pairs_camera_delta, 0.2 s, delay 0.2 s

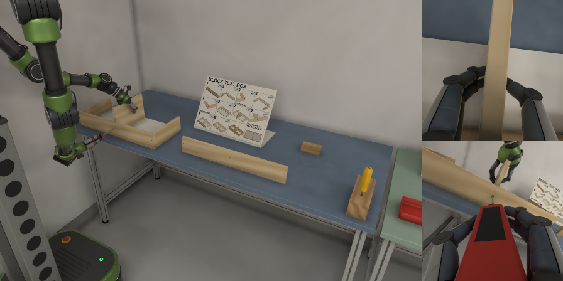R -590 -4 1715, 50 -40 76, 75 -24 -62, 35, tips 0 -26 144, 12 25 146, -12 26 146. L -446 -168 1912, 25 54 80, 87 24 -43, 8, tips 0 12 144, 12 -13 146, -12 -13 146. Base. Camera 905, -1 -86 -50

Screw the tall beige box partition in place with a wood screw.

R: position x=+3 y=-8 z=+7 rotation rx=+0.6 ry=+0.1 rz=+0.6 grip=-15 thumb thumb_x=+0 thumb_y=+41 thumb_z=-22 index index_x=+0 index_y=-32 index_z=-13 middle middle_x=+0 middle_y=-33 middle_z=-13 | L: position x=-6 y=+16 z=-4 rotation rx=+0.3 ry=+0.8 rz=-0.3 grip=-8 thumb thumb_x=+0 thumb_y=-36 thumb_z=-26 index index_x=+0 index_y=+30 index_z=-17 middle middle_x=+0 middle_y=+30 middle_z=-17 | base forward=+0 left=+0 turn_left=+0.0
